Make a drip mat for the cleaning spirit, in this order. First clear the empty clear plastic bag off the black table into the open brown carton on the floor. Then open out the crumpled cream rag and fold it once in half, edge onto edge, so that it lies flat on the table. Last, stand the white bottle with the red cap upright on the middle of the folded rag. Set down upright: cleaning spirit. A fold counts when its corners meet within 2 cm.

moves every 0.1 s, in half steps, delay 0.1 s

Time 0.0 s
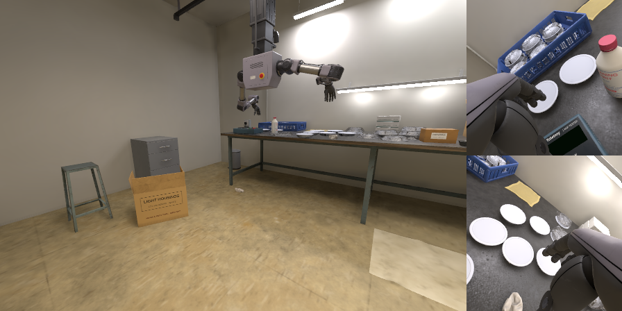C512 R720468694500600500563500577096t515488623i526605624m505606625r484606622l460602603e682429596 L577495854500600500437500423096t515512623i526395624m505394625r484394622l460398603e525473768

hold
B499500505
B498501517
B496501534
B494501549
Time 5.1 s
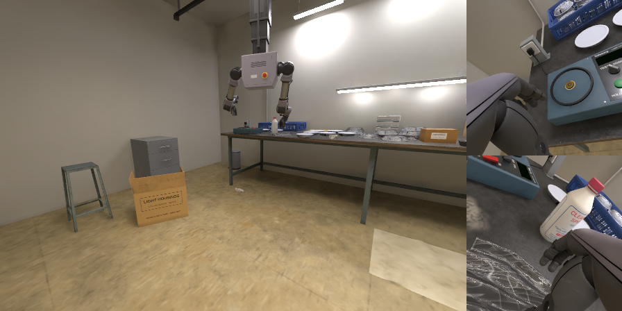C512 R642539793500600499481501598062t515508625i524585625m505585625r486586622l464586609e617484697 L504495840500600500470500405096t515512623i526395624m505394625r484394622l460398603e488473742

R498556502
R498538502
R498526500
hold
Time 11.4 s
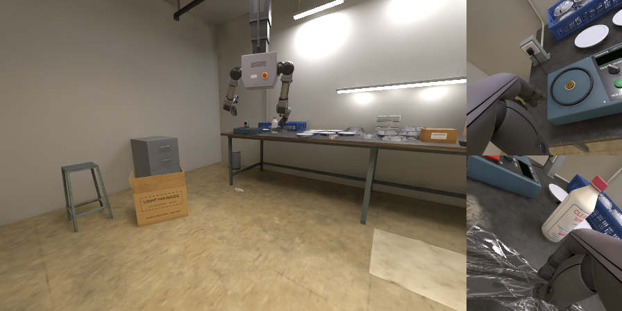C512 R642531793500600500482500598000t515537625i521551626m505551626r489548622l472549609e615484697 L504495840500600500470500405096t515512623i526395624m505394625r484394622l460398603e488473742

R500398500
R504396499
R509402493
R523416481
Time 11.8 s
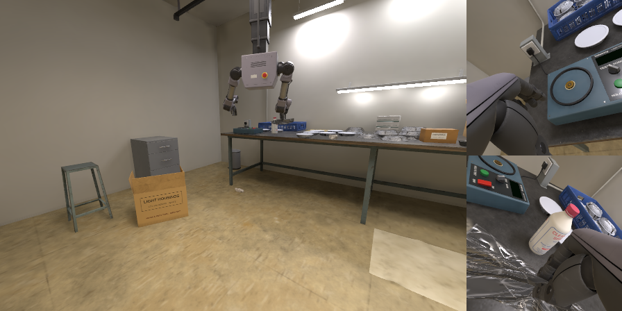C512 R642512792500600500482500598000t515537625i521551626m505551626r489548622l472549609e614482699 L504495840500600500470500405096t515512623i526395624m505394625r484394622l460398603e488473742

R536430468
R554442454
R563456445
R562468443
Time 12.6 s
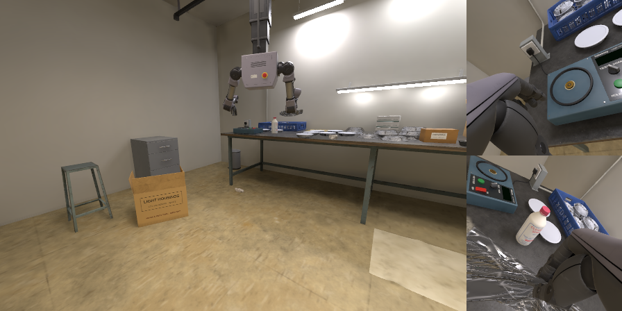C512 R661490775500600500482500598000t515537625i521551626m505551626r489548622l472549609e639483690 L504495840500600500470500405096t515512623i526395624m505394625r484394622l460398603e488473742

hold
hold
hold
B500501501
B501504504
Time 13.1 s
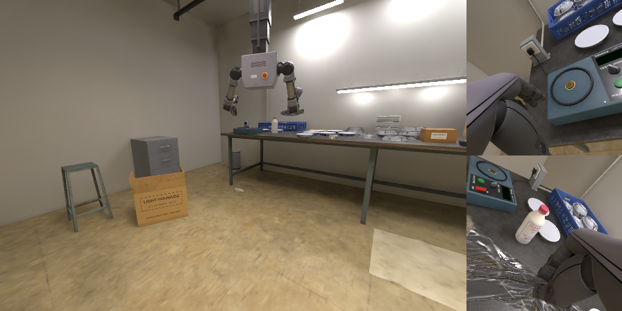C512 R662490774500600500482500598000t515537625i521551626m505551626r489548622l472549609e640483689 L504495840500600500470500405096t515512623i526395624m505394625r484394622l460398603e488473742

B503508508
B504513512
B505518516
R498500500 B506523520
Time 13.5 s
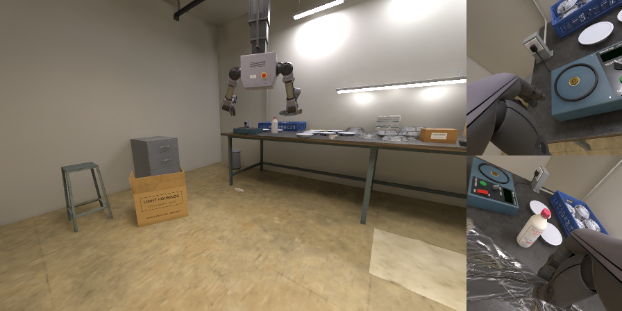C512 R656490779500600500479500598000t515537625i521551626m505551626r489548622l472549609e635483695 L496495841500600500473500404096t515512623i526395624m505394625r484394622l460398603e481473742

B507527524
B508532528
B509536532
B510539535
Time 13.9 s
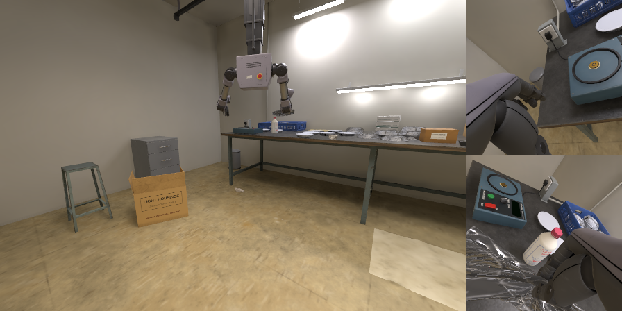C512 R636490793500600500471500596000t515537625i521551626m505551626r489548622l472549609e620483708 L472495842500600500480500402096t515512623i526395624m505394625r484394622l460398603e463473742

B511543538
B512548542
B513551545
B513554549
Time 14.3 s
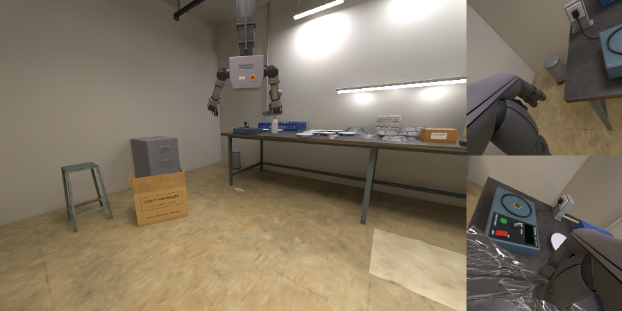C512 R609490808500600500462500592000t515537625i521551626m505551626r489548622l472549609e604483721 L440495841500600500490500400096t515512623i526395624m505394625r484394622l460398603e444473741

B514557551
B514559553
B515564556
B515565557
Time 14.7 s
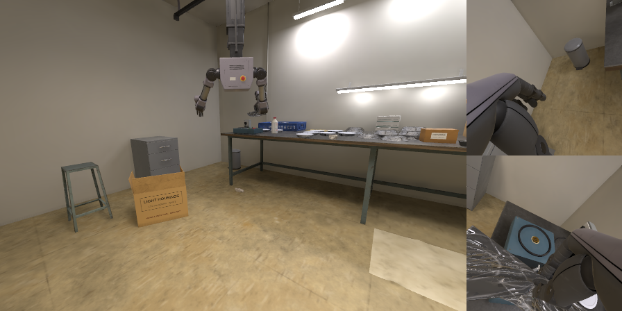C512 R558490828500600500447500585000t515537625i521551626m505551626r489548622l472549609e565483743 L387495831500600500507500400096t515512623i526395624m505394625r484394622l460398603e404473732

B516568560
B516568561
B516571563
B516573565
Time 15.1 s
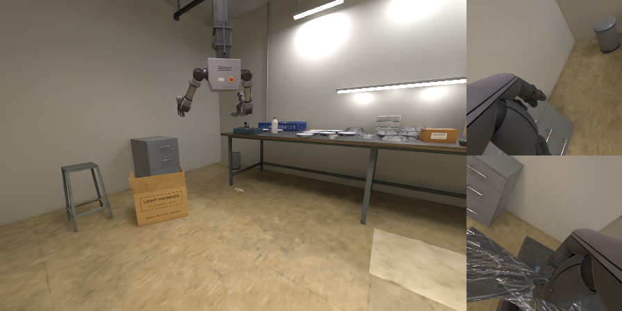C512 R511490839500600500434501575000t515537625i521551626m505551626r489548622l472549609e535483754 L341495815500600500523500403096t515512623i526395624m505394625r484394622l460398603e377473722

B516573565
B516573565
B517575567
B517574565
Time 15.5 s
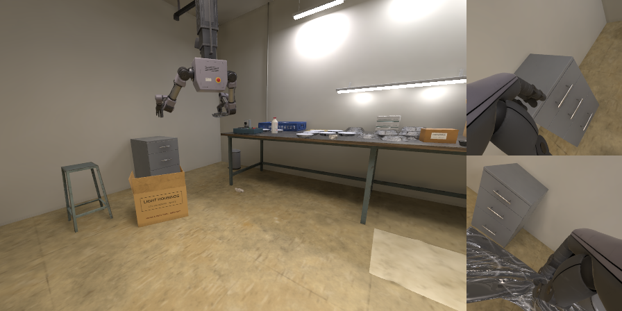C512 R450489841501600500421501561000t515537625i521551626m505551626r489548622l472549609e490483763 L288496784500600500541500409096t515512623i526395624m505394625r484394622l460398603e341473700

B517574565
B517573565
B516571564
B516572564
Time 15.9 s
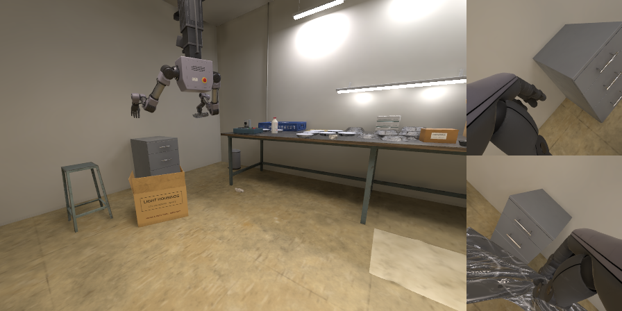C512 R382490829500600500409501542000t515537625i521551626m505551626r489547622l472549609e432483761 L236495738500600500560500420096t515512623i526395624m505394625r484394622l460398603e304473664

B516570562
B516567560
B515566559
B515565558
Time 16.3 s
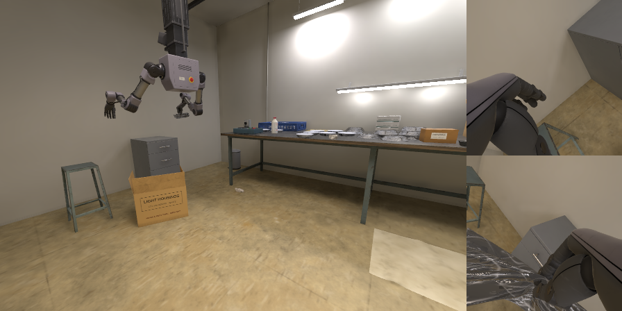C512 R328490808501600500403501524000t514537625i521551626m505551626r489547622l472549609e391483750 L201495692500600500574500433096t515512623i526395624m505394625r484394622l460398603e282473631

B514562554
B514560553
B514556550
B513553548
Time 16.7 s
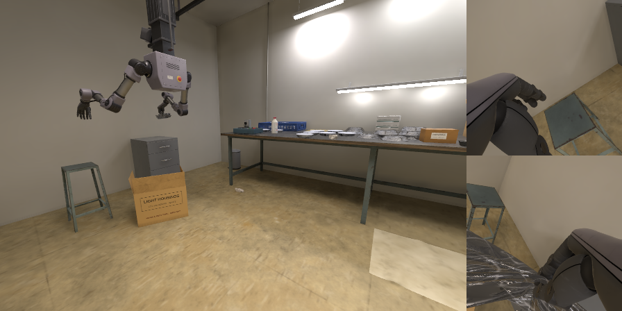C512 R285490781501600500400501508000t514538625i521551626m505551626r489547622l472549609e357483735 L178495646500600500584500446096t515512623i526395624m505394625r484394622l460398603e268473600

B512549544
B511545540
B511541537
R500500500500500502500 B510537533
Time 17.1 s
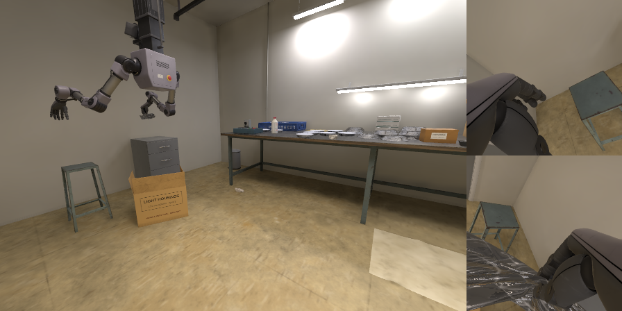C512 R254490755501600500400501495000t514538625i521551626m505551626r489547621l472549609e332483719 L166495607500600500590500457096t515512623i526395624m505394625r484394622l460398603e261473575

B509534530
B508530527
B507525523
B506521519
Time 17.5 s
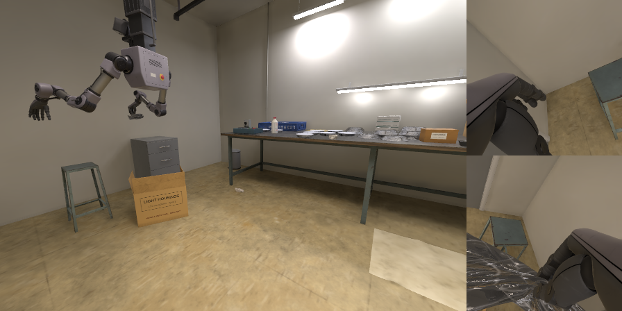C512 R235490735500600500401500487000t514538625i521551626m505551626r489547621l472549609e317483707 L160495580500600500594500465096t515512623i526395624m505394625r484394622l460398603e258473558

B504517514
B503512510
B502507507
hold
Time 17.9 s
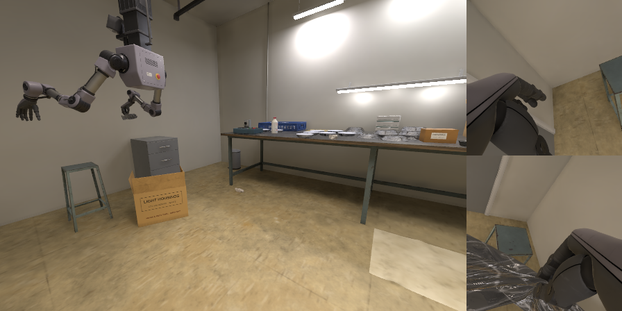C512 R227490726500600500401500483000t514538625i521551626m505551626r489547621l472549609e312483703 L158495568500600500595500469096t515512623i526395624m505394625r484394622l460398603e257473551

hold
hold
hold
hold
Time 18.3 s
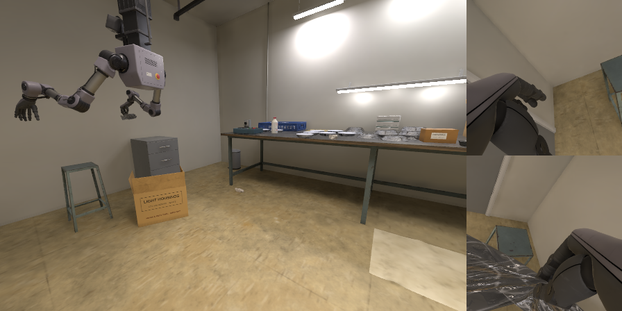C512 R226490725500600500402500482000t514538625i521551626m505551626r489547621l472549609e311483702 L158495567500600500595500469096t515512623i526395624m505394625r484394622l460398603e257473550

hold
hold
R500506500 L500506500
R500520500e500518500 L500520500e500518500
R500536500e500536500 L500536500e500536500
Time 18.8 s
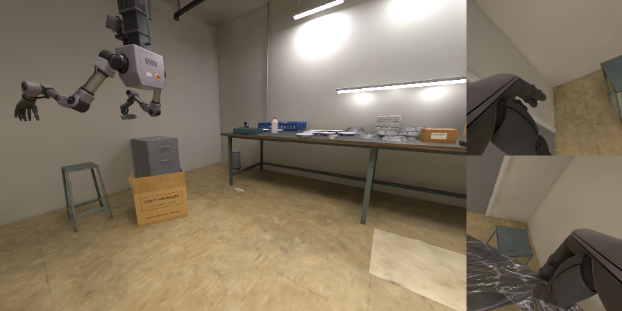C512 R226490725500600500402500483000t514538625i521551626m505551626r489547621l472549609e312485702 L158496567500600500595500469096t515512623i526395624m505394625r484394622l460398603e257475551

R500548500e500546500 L502548500e500546500
R500546500e502544498 L500546500e502544500
R500542500e500542500 L500544500e500542500
R500532500e496540501 L500532500e498540498
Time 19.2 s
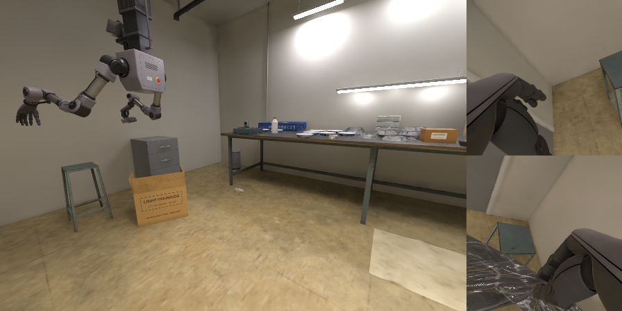C512 R226500725500600500402500483000t514538625i521551626m505551626r489547621l472549609e312494702 L158506567500600500595500469096t515512623i526395624m505394625r484394622l460398603e257484551

hold
hold
hold
hold
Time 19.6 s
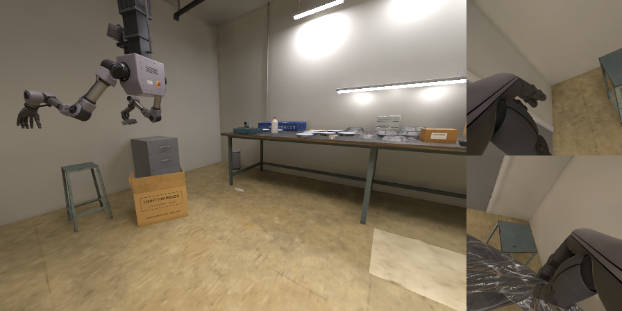C512 R226503725500600500402500482000t514538625i521551626m505551626r489547621l472549609e311497702 L158508567500600500595500469096t515512623i526395624m505394625r484394622l460398603e257487550

hold
R504512499500504500500
R508526497498508498500
R517548494499514496500
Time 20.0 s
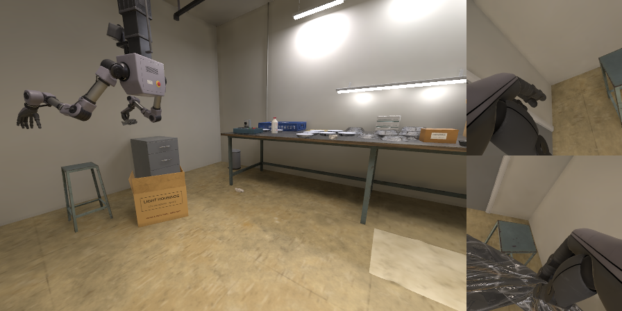C512 R226504725500600500401500484000t514538625i521551626m505551626r489547621l472549609e312497702 L158509567500600500595500469096t515512623i526395624m505394625r484394622l460398603e257487550

R523566495499520496500
R529584494497526494500
R531594492497530494500
R533602492497532494500
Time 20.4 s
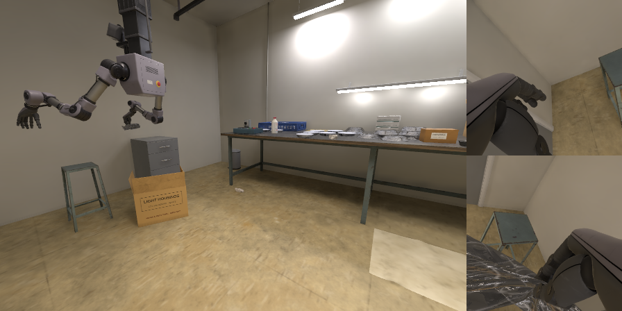C512 R231517724503600497400503497000t514538625i521551626m505551626r489547621l472549609e319501695 L158509567500600500595500469096t515512623i526395624m505394625r484394622l460398603e257487550

R535602490497532494500
R535602492497532494500
R533598492497530494500
R535600492497532492500
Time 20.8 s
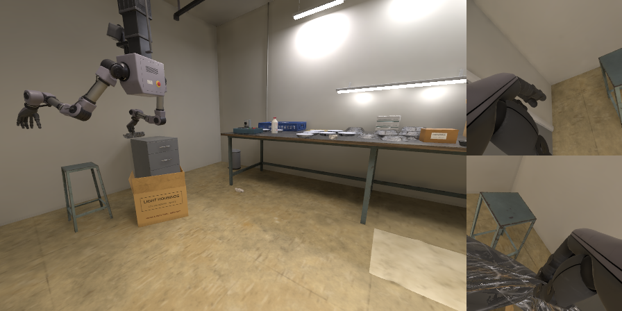C512 R239542722508599493403509524000t514538625i521551626m505551626r489547621l472549609e331504684 L158509567500600500595500469096t515512623i526395624m505394625r484394622l460398603e257487550

R537596491497530492500
R546592488497530494500
R556580487499530494500
R573570483499530494500
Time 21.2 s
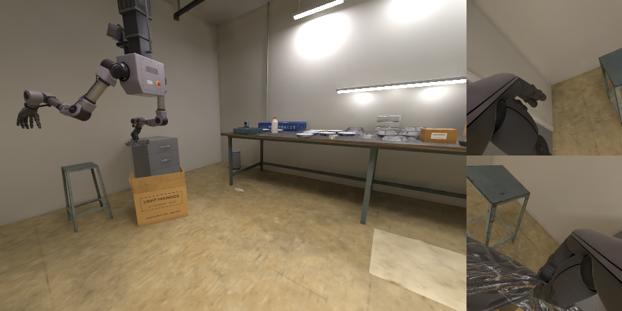C512 R248562719511599488412515544000t514538625i521551626m505551626r489547621l472549609e338505678 L158509567500600500595500469096t515512623i526395624m505394625r484394622l460398603e257487550

R581558480497528494500
R587552479497528494500
R589550479497528494500
R592548477497528494500
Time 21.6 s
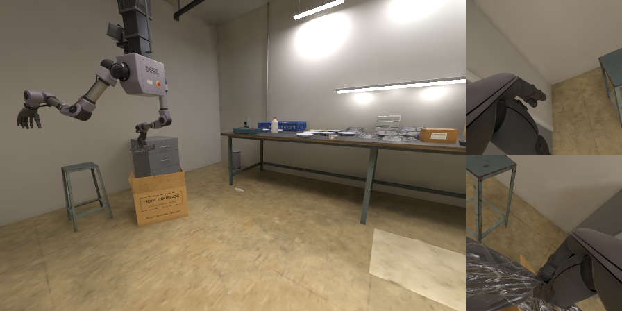C512 R266574715513598483424520562000t514538625i521551626m505551626r489547621l472549609e351504671 L158509567500600500595500469096t515512623i526395624m505394625r484394622l460398603e257487550

R594548478497528494500
R589548479497528494500
R589548479497528494500
R594550478497528492500
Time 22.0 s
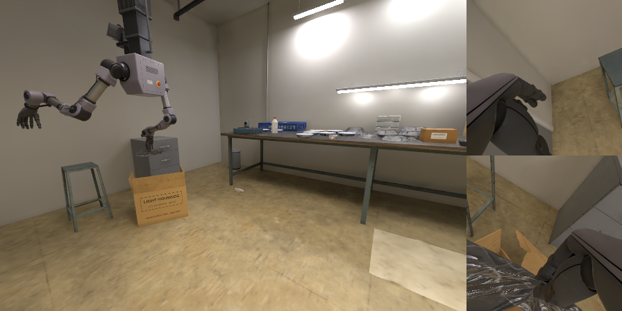C512 R283583711513597478437525574000t514538625i521551626m505550626r489547621l472549609e360502668 L159509567500600500595500469096t515512623i526395624m505394625r484394622l460398603e257487550

R594548478497526492500
R583544480497524494500
R568536484499520496500
R548524488498514498500
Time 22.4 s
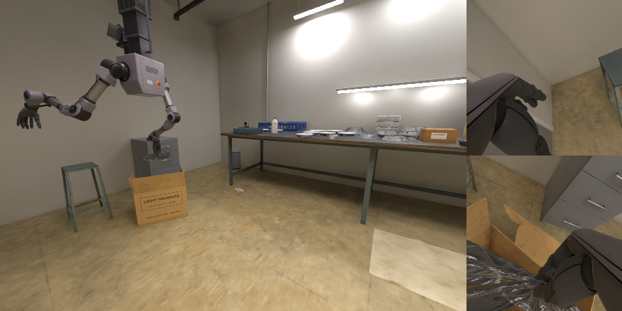C512 R304594705513595473456530585000t514538625i521551626m505550626r489547621l472549609e371498664 L159509567500600500595500469096t515512623i526395624m505394625r484394622l460398603e257487550

R531516492498510498500
R514508498
hold
hold
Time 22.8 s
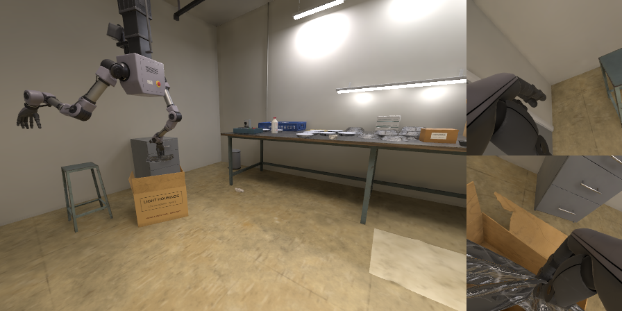C512 R310597704512595471462531587000t514538625i521551626m505550626r489547621l472549609e373497664 L158509567500600500595500469096t515512623i526395624m505394625r484394622l460398603e257487550

R500500500
R500502500
R497508506
R492518515
R487532525
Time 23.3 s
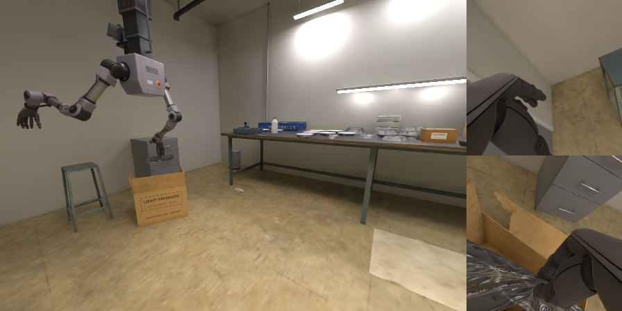C512 R310598705512595471462531587000t514538625i521551626m505550626r489547621l472549609e371498666 L159509567500600500595500469096t515512623i526395624m505394625r484394622l460398603e257487550

R486546532
R486560534
R486568531502502500500
R489574521
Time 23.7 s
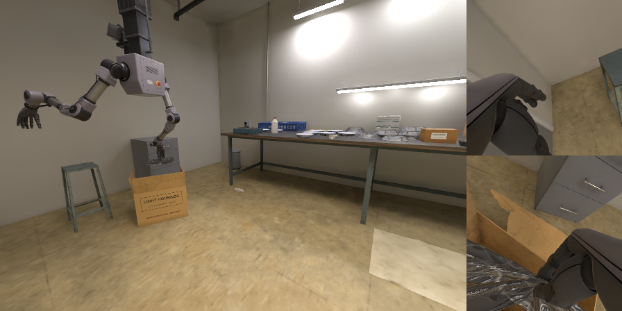C512 R307609711512595471462531587000t514538625i521551626m505550626r489547621l472549609e361502673 L158509567500600500595500469096t515512623i526395624m505394625r484394622l460398603e257487550

R495576511
R497570506
R500556502
R502542500
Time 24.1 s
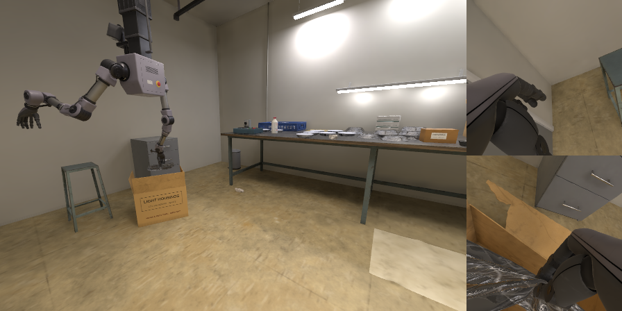C512 R305625714512595472462530587000t514538625i521551626m505550626r489547621l472549609e344505681 L158509567500600500595500469096t515512623i526395624m505394625r484394622l460398603e257487550

R504528497
R504514497
hold
hold
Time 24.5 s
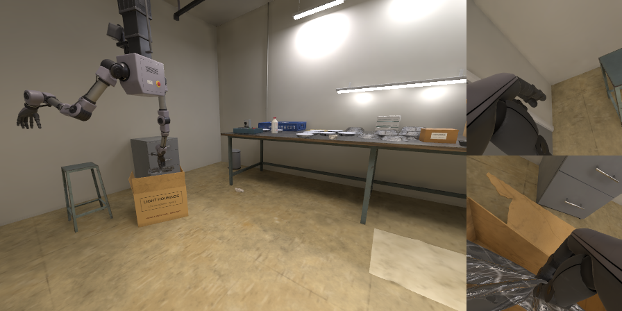C512 R306630713512595472462530587000t514538625i521551626m505550626r489547621l472549609e338505685 L158509567500600500595500469096t515512623i526395624m505394625r484394622l460398603e257487550

hold
hold
R502504500e500504498 L500504500
R500510498e500510498 L500510500
R500516500e500516498 L500516500e500516500
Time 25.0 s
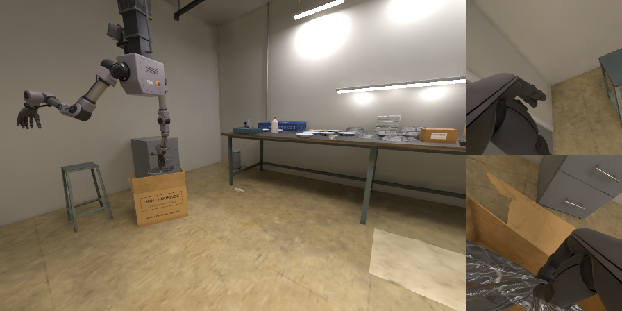C512 R306630713512595472462531587000t514538625i521551626m505550626r489547621l472549609e339506685 L158509567500600500595500469096t515512623i526395624m505394625r484394622l460398603e257488550

R500522500e500522498 L500522500e500522500
R500530500e500530498 L500528500e500530500
R500536500e500536498 L500536500e500536500
R500542500e496540501 L500540500e500540500
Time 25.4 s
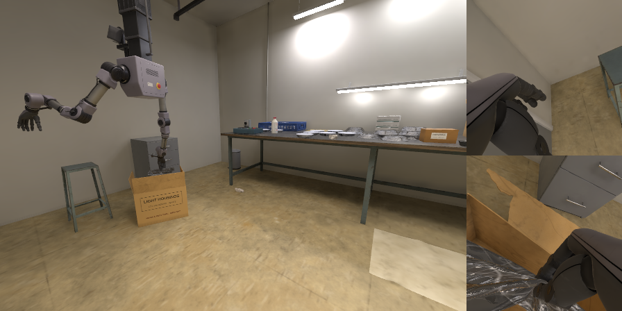C512 R306636713512595472462530587000t514538625i521551626m505550626r489547621l472549609e339512685 L158515567500600500595500469096t515512623i526395624m505394625r484394622l460398603e257494550

R500548500e489542511 L500546500e502544500
R500552500e477540525 L500550500e502544500
R500552502e476538527 L500552500e502544500
R502550502498500500500e488542515 L500550500e502546500
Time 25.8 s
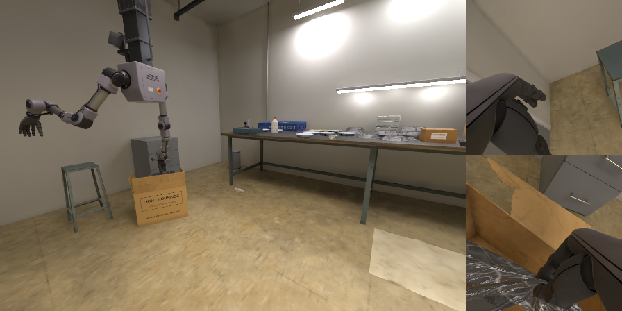C512 R306644713512595472462530588000t514538625i521551626m505550626r489547621l472549609e336518687 L158524567500600500595500469096t515512623i526395624m505394625r484394622l460398603e257501551

R500544500e502546496 L500544500e500544500
R500546496e500544498 L500544500e500544500
R500544498e500542500 L500542500e500542500
R500542504e500542500 L500542502e500544500
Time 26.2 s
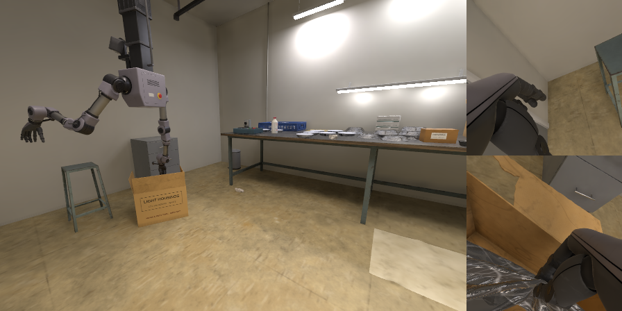C512 R306656713512595471462531587000t514538625i521551626m505550626r489547621l472549609e335530689 L158535567500600500595500469096t515512623i526395624m505394625r484394622l460398603e258513551

R500544500e498542502 L500542500e500542500
R500542498e502542496 L500540498e500542500
R500542500e500542500 L500542498e500542500
R500544500e500542498 L500542500e500542500
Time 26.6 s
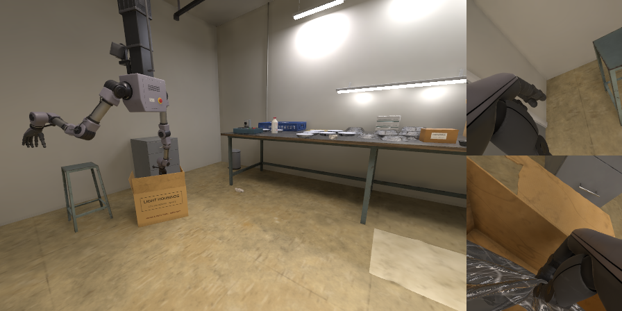C512 R306664713512595472462531587000t514538625i521551626m505550626r489547621l472549609e335537689 L158543567500600500595500469096t515512623i526395624m505394625r484394622l460398603e258520551

R500544502e500542500 L500544502e500542500
R500546500e498544504 L500546500e500546500
R500544500e500542500 L500542500e500542500
R500544500e498542500 L500544500e500544500
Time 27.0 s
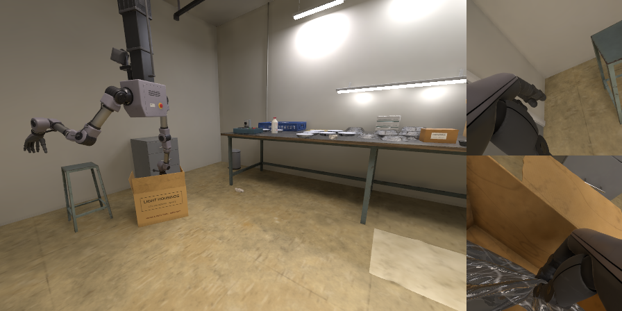C512 R306675713512595472462531587000t514538625i521551626m505550626r489547621l472549609e335549689 L158554567500600500595500469096t515512623i526395624m505394625r484394622l460398603e258532551

R500544498e502544496 L500542500e500542500
R500544500e500544500 L500546500e500544500
R502542500e500542498 L500542500e500542500
R500540502e502542496 L500540500e500542500
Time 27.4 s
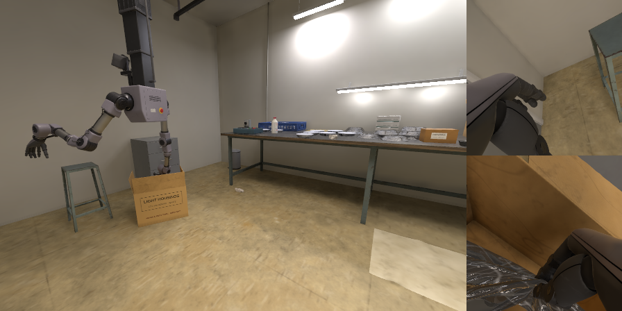C512 R306684713512595471462531587000t514538625i521551626m505550626r489547621l472549609e335558689 L158563567500600500595500469096t515512623i526395624m505394625r484394622l460398603e258541551

R500544500e498542502 L500542500e500542500
R500544498e502544496 L500544500e500544500
R500542500e500542498 L500542500e500542500
R500544498e495540505 L500544500e500542500
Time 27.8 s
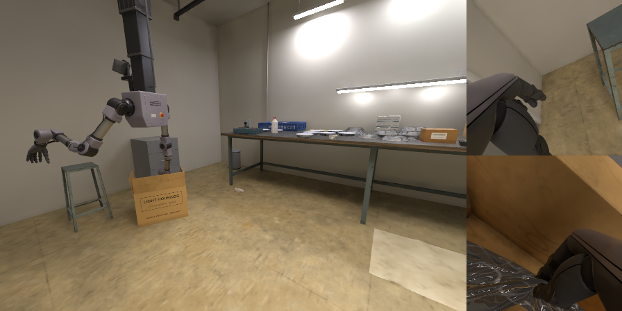C512 R306692713512595472462531587000t514538625i521551626m505550626r489547621l472549609e335565689 L158571567500600500595500469096t515512623i526395624m505394625r484394622l460398603e258548551

R498542502e500542500 L500542500e500542500
R500542502e502542496 L500540500e500542500
R502544498e503544494 L500542500e500544500
R502544500e498542502 L500544500e500544500
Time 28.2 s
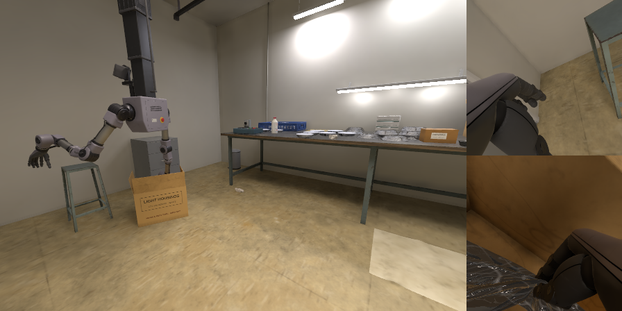C512 R306702713512595471462531587000t514538625i521551626m505550626r489547621l472549609e335577688 L158582567500600500595500469096t515512623i526395624m505394625r484394622l460398603e257560551

R500544500e500544498 L500544500e500544500
R498544502e500544498 L500544500e500544500
R500546498e498542504 L500544500e500544500
R500544500e500544498 L500546500e500544500
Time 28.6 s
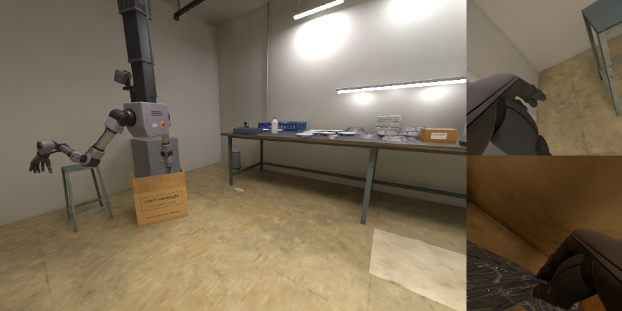C512 R306712713512595471462531587000t514538625i521551626m505550626r489547621l472549609e335586689 L158591567500600500595500469096t515512623i526395624m505394625r484394622l460398603e257569551

R500542502e503544494 L500544500e500542500
R500542498e502542496 L500542500e500542500
R500544498e500542500 L500542500e500542500
R500540500e505544493 L500540500e500542500
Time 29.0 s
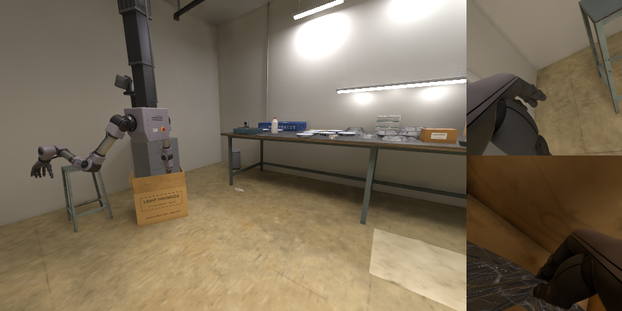C512 R306721713512595471462531587000t514538625i521551626m505550626r489547621l472549609e335596688 L158600567500600500595500469096t515512623i526395624m505394625r484394622l460398603e257579551

R500534502e514544482 L500534500e498540498
R500528500e523542475 L500528500e496536498
R500522498e516530484 L500520498e498526500
R500514498e505518495 L500514500e500516500
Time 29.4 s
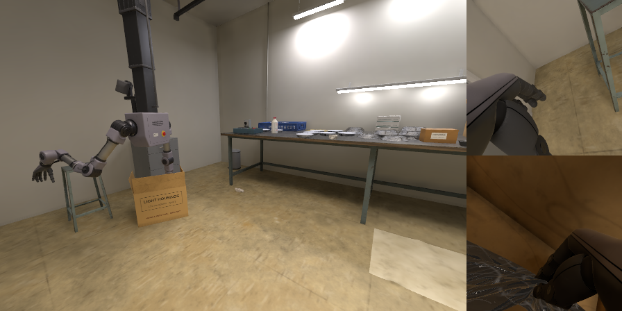C512 R306728713512595471462531587000t514538625i521551626m505550626r489547621l472549609e339604684 L158607567500600500595500469096t515512623i526395624m505394625r484394622l460398603e257586550

R500506502e500508500 L500510502e500508500
R500502502
L500502500
hold
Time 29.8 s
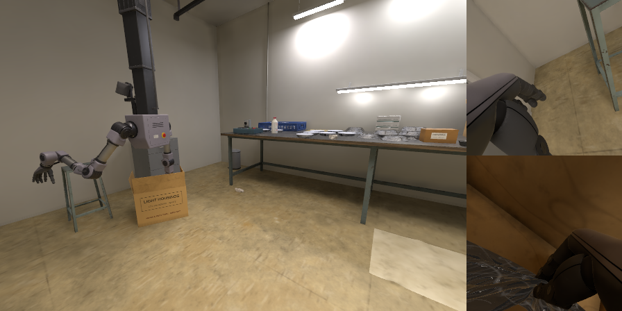C512 R306730713512595472462531587000t514538625i521551626m505550626r489547621l472549609e339605684 L158609567500600500595500469096t515512623i526395624m505394625r484394622l460398603e257587550

hold
hold
R500502500e500504500 L500504500
R500510500e500510500 L500512500e500510500
